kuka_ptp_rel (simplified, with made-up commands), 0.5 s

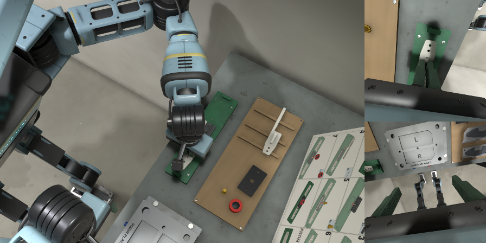R joints 141 21 -86 102 -67 97 -97, 429 -48 258, 0 0 -100, 0 -100 0, 110. L joints 113 54 -90 112 -95 88 -35, 472 260 44, 0 1 -100, -100 6 0, 5. Torso joints 387. Base. Camera 653 -46 1044, -22 34 -91, 87 48 -3

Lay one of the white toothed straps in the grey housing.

R: PTP_REL {A1 0.00, A2 0.06, A3 0.01, A4 0.07, A5 0.01, A6 -0.01, A7 0.01}
L: PTP_REL {A1 -0.71, A2 -0.37, A3 -0.35, A4 0.38, A5 -0.80, A6 -0.61, A7 0.82}
L: GRIP(0.0)
